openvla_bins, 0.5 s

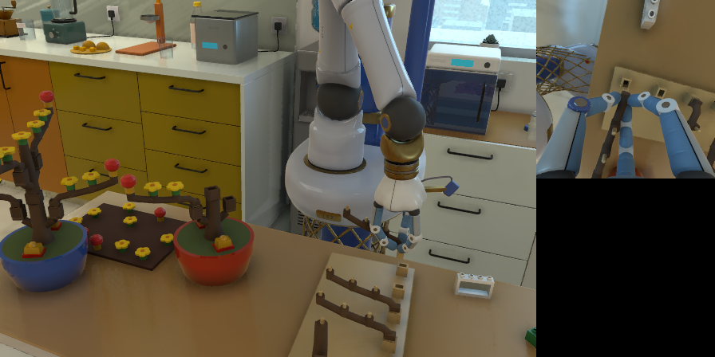R 249 125 935, 9 90 43, -56 40 -73, 9, tips 0 -16 145, 9 7 144, -8 6 143. Base. Camera 585, 1 -91 -42

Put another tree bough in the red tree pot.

93 109 126 129 184 162 0 128 129 127 129 127 127 127 129 129 128 128 128
